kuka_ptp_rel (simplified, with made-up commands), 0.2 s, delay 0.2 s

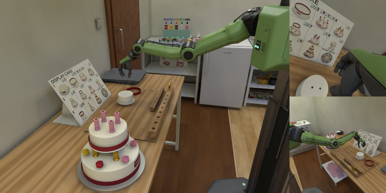R joints 53 25 45 -66 24, 690 -468 196, 0 -1 -100, 76 -65 0, 34, tips 15 22 124, 24 72 125, 7 71 125, -10 40 66. Torso joints 789. Base. Camera 667 836 676, -6 -90 -44, -100 8 -3

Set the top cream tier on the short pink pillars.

PTP_REL {A1 0.06, A2 -0.02, A3 0.02, A4 -0.07, A5 -0.02}
GRIP(34.4)
SET_torso({t1 -19.9})
